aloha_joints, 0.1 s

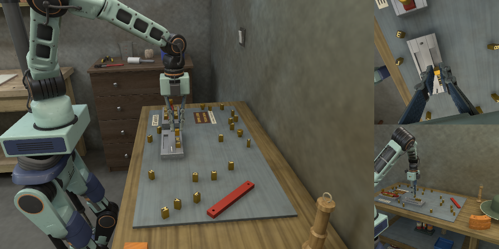R joints 58 38 67 111 -40 59 -63, 468 -55 90, 0 0 -100, 100 0 0, 15. Torso joints 416. Base. Camera 460 -929 517, 5 90 -44, 100 -7 -3
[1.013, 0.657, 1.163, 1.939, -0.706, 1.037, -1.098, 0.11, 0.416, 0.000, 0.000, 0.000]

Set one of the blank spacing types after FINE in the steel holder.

[1.005, 0.667, 1.152, 1.943, -0.718, 1.026, -1.098, 0.07, 0.416, 0.000, 0.000, 0.000]
